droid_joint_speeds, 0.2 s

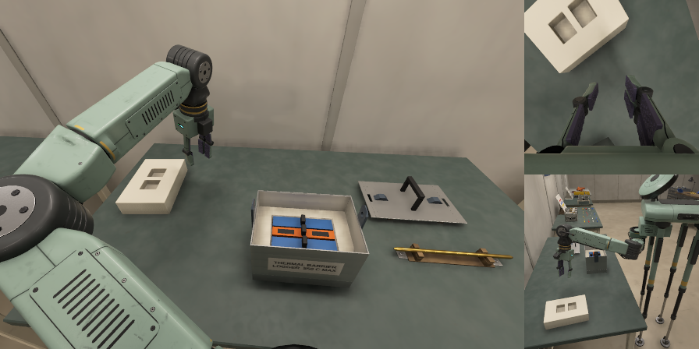R joints -86 106 78 87 85 100 -78, 652 391 153, 7 19 -98, 97 -25 2, 44. Torso joints 617. Base. Camera 235 31 516, 71 28 -64, 36 -93 0

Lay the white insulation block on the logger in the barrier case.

[-0.03, -0.03, 0.15, -0.43, 0.06, 0.02, -0.24, 0.63, 0.000, 0.000, 0.000, 0.00]
